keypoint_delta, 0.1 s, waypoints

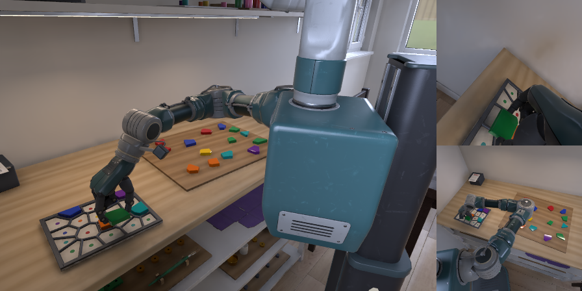R -237 444 549, 1 100 1, -70 1 -71, 27, tips 15 17 124, 15 74 125, 6 45 63, -10 43 56, -22 42 51. Base. Camera 503, 1 42 91, 100 -2 0

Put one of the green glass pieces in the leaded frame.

R491511482488500487510500509t501511499i501490498m500499501r500500500l500500500 B500500500
